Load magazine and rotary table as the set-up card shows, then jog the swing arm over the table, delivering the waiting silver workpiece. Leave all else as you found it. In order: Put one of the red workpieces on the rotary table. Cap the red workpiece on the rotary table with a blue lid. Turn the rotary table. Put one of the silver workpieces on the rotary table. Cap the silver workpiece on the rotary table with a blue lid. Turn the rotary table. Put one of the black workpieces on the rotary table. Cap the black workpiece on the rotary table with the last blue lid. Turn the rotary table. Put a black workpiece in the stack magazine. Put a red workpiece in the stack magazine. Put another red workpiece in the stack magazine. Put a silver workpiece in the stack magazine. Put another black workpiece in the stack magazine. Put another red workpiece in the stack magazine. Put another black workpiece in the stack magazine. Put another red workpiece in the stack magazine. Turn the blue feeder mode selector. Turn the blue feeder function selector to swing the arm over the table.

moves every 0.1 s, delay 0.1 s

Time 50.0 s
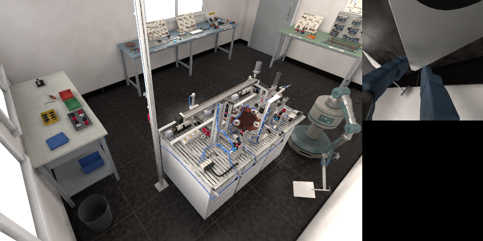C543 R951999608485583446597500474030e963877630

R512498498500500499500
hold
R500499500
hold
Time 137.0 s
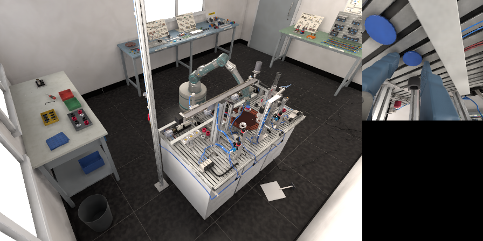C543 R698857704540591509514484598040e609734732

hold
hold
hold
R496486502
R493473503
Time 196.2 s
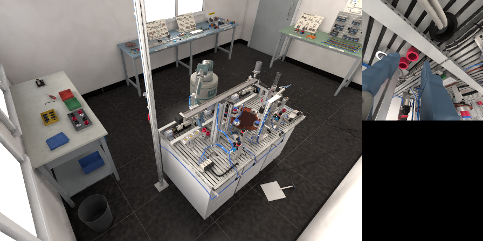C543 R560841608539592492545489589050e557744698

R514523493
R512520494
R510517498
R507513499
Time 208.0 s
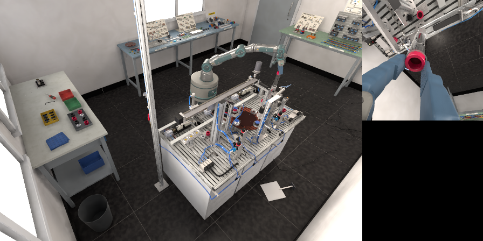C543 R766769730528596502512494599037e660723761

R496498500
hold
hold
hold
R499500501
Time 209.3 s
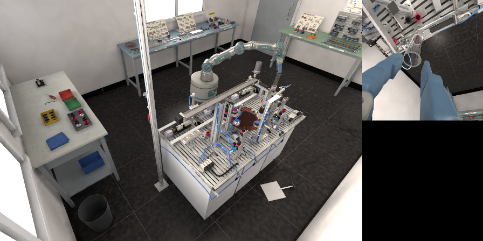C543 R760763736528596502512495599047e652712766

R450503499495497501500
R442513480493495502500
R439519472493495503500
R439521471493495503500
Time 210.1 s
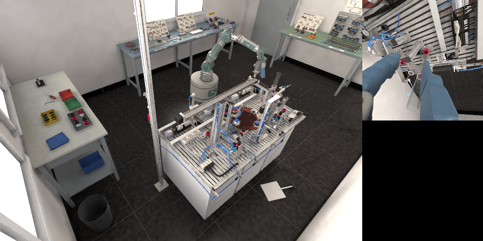C543 R710777718523596486497516599050e615686772

R434520481494495506500
R434520482494495506500
R433519484494494506500
R433519485494494507500
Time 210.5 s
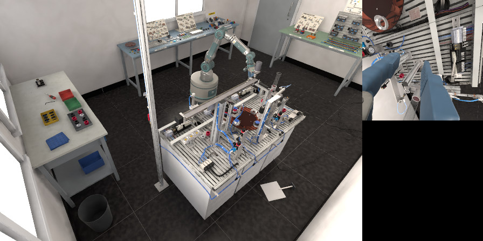C543 R681787710517596479487524596050e601682775

R433519485495494507500
R433520485495494507500
R433520485495494508500
R434519485496494508500
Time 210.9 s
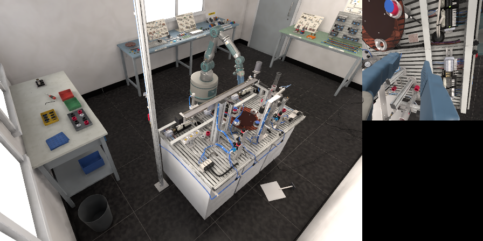C543 R652796703511596473475529592050e592680779

R434519484496494508500
R434519482496494509500
R435520480497494509500
R436520477498494509500
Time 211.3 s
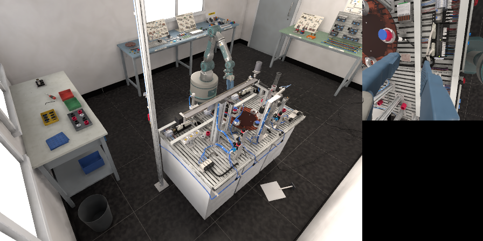C543 R624805696504595469463530588050e588680778

R437520473498493510500
R440520468498493510500
R443521463498493510500
R447521457498493510500
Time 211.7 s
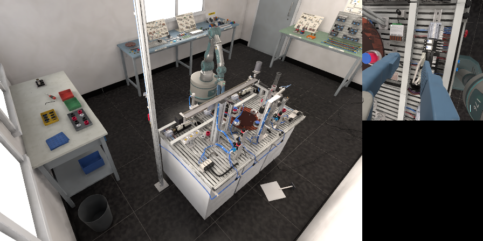C543 R598815682496594467449526582050e587682765

R451520452499493510500
R458519447500493509500
R464518442500493509500
R470517438500493509500
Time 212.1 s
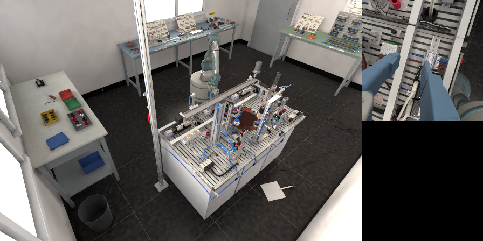C543 R580824660488594467437519576050e584690743

R475516435500493509500
R480515434500493508500
R485515433500493507500
R489515432501494507500
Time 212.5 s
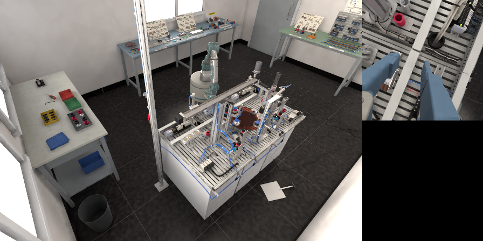C543 R571832632482593467428510568050e582705722

R492514431501494506500
R495512436500495505500
R496510444500496505500
R497508457500496504500
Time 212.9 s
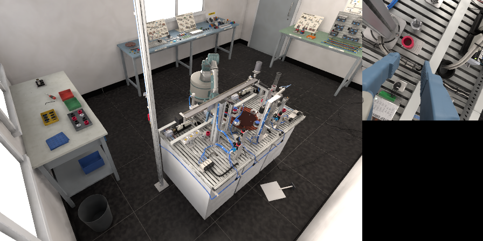C543 R568839605477592469422502562050e582725705

R499505470499497503500
R500502483
R501499493
hold
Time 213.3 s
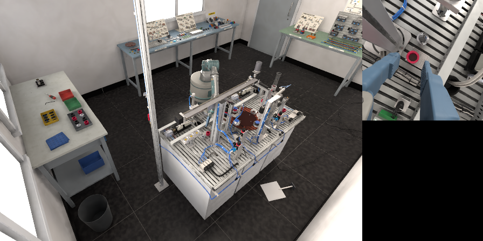C543 R568841596476591468420500560050e582733700

hold
hold
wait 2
R502499502
hold
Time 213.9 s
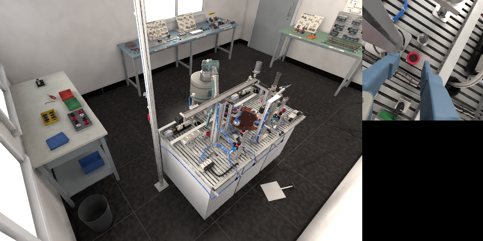C543 R568841596475591467420500560050e582733700

R502498501
hold
hold
R496509497
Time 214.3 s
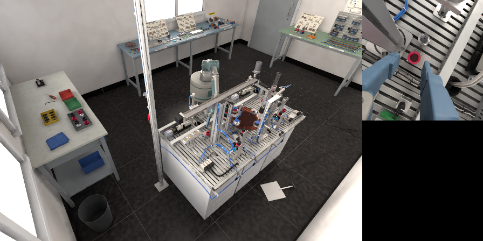C543 R568841596475591467420500560050e582733700

R493519493
R492523491
R493519492
R495515494500499500500
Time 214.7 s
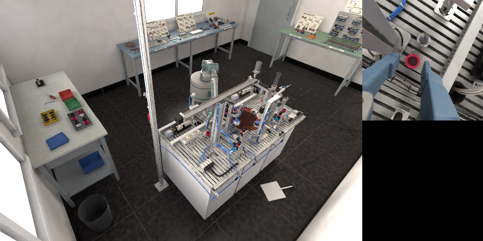C543 R565850592476591468420500560050e581743696

R496513496
R497509497
R498507498
R499504498
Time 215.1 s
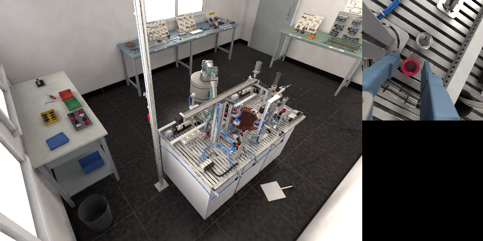C543 R564855590476592468420500560050e580748694

R500504499
R500501499
hold
hold
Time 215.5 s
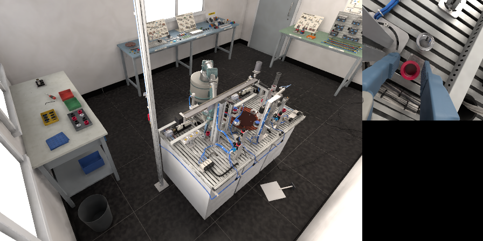C543 R564857589476591468420500560050e580750693

R500499502500500500480
hold
hold
hold
hold
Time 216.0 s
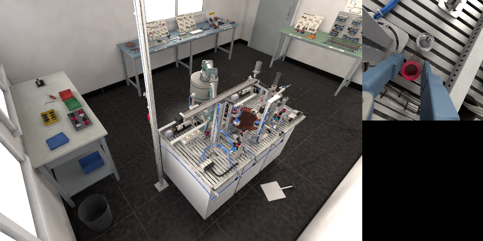C543 R564857589476592468420500560037e580750693

hold
hold
R501498502500500500504
hold
hold
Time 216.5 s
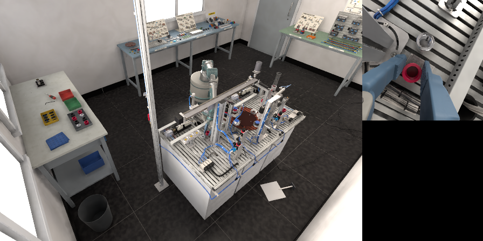C543 R564857589476592468420500560037e580750693

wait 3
R502486504
R506473509
R510462520499500500500
R511460532500498501500
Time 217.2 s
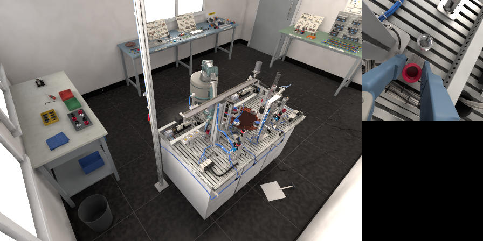C543 R566850591476591467420500560037e581740697

R509462547500495501500
R507468560501494500500
R506471567501493500500
R507472567501493500500
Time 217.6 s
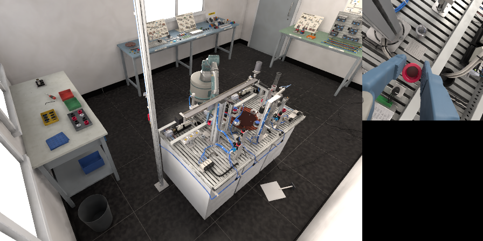C543 R569835613478591464416500554037e582713714

R514471565501492500500
R522471562502491500500
R532471558502490501500
R540472553501489501500
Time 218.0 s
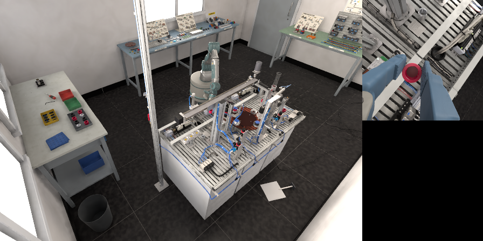C543 R577822640482591462409500542037e585695736

R547472548501488500500
R550473545501488500500
R553473542501488500500
R556474540501488499500
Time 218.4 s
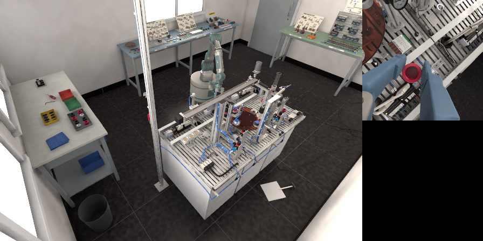C543 R600809662488590459403498523037e590685756

R559474537501488499500
R560475535501488499500
R561476533501487499500
R562476531501487499500
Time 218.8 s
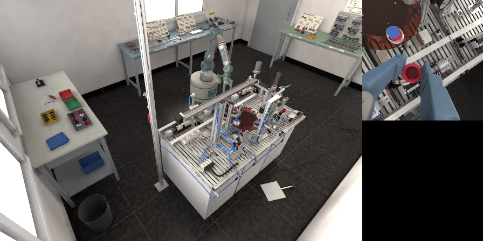C543 R622799676495590458400498508037e591681771

R564475529501488499500
R564476529501488499500
R565476528501487499500
R565476527501487499500
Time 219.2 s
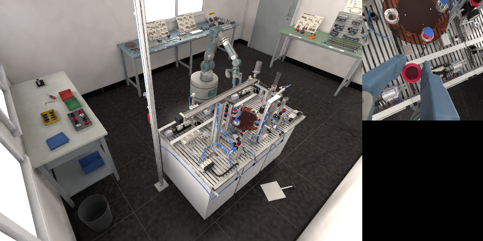C543 R649789689502591458401498490037e594680777

R565477526501487499500
R566477525501487499500
R566477525501487499500
R566477524501488499500
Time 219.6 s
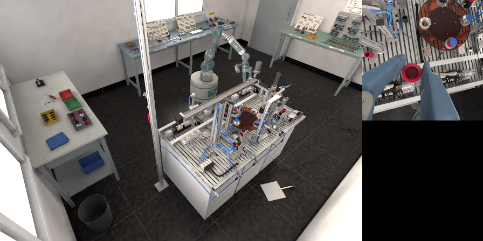C543 R677780700510591460404498472037e601682777

R566477524501488499500
R566477524501487499500
R566477525501487498500
R566476524500487498500
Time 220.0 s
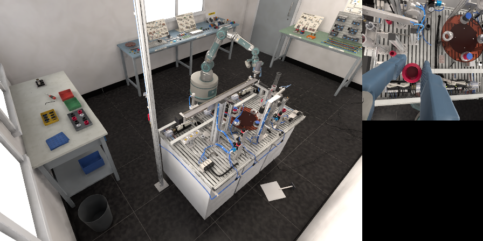C543 R705770710516591463411498455037e614685775

R566476524500487499500
R564478524501487499500
R558480522501489498500
R549482518500490498500
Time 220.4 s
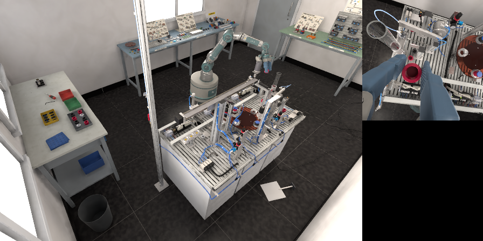C543 R733761721523592467421499439037e630693773

R535486513500492499500
R523491509500495499500
R511494505
R502497502500499499500
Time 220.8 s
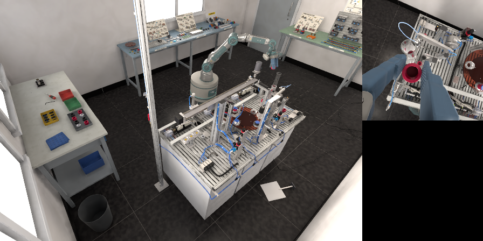C543 R748757726527592470427499432037e638698773

hold
hold
hold
hold
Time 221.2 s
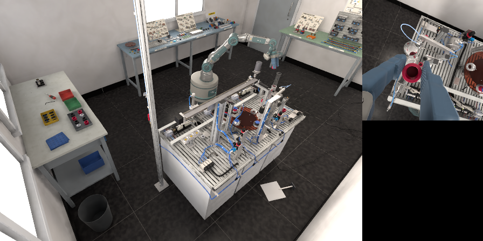C543 R748756726528591470427500432037e638698773

R497498499
hold
hold
R498499500
hold
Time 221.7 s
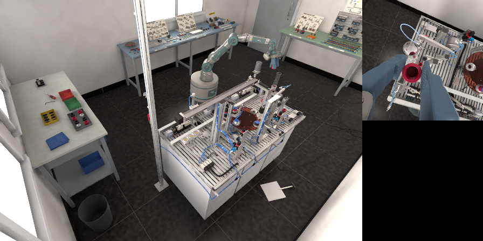C543 R748756726528591470427500432037e638698773

hold
R509503495
R521507490499500500500
R528511486
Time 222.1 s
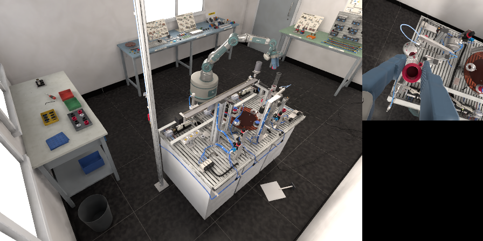C543 R751757724528591470427500432037e643702771

R528511487498500500500
R520512490
R512513494
R504511497
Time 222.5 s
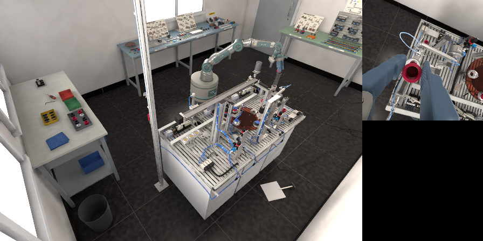C543 R762764719526591468427498432037e654713768

R500508499
R499506501
R498505501
R498503501
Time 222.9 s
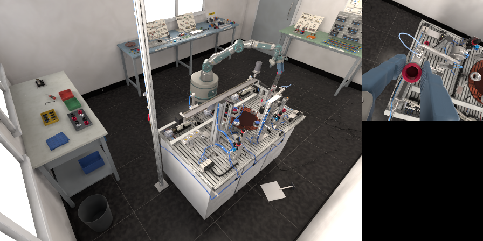C543 R763768719527591468427498432037e654713768

hold
R498499500
hold
R498499500500500500510
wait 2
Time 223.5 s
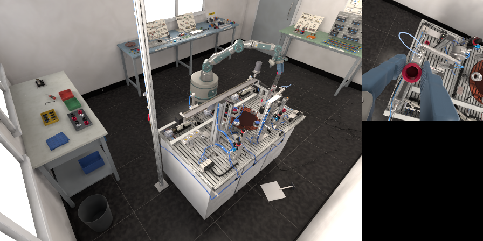C543 R763768719527591468427498432037e654713768

hold
hold
hold
hold
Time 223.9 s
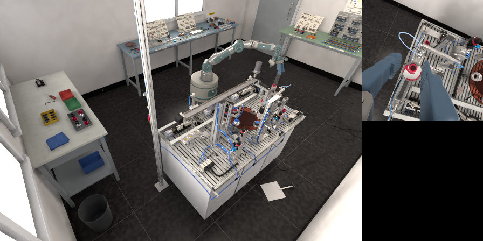C543 R763768719527591468427498432047e654713768

hold
R498497500
R497489499500500500497
R495481501
R487480513
R477485524500501499506
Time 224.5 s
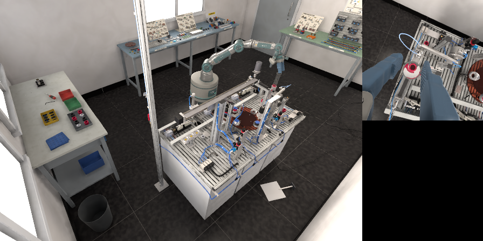C543 R761763721527591468427498432044e651710769

R465493521501505498500
R456502508504511497500
R452512488507516495500
R449517473508520494500
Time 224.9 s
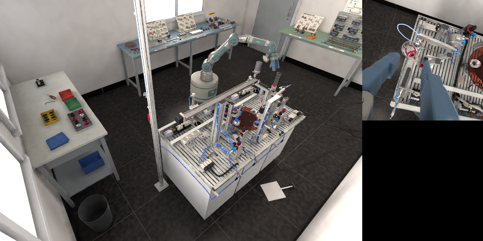C543 R744764724527591469418505444051e635696773

R445520467509524493500
R442521467509525492500
R439522467508525492500
R438522468508526493500
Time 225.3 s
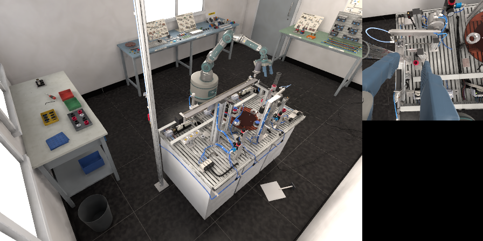C543 R719774709528592471405522479051e619688770

R439522469508526493500
R439522469508526492500
R438521470508526492500
R437521471507526492500
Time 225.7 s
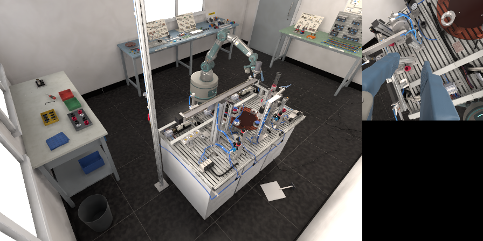C543 R693784695528592472408534520051e607685768

R437521472507527492500
R437522472507527492500
R438521472506527492500
R438522472506527491500
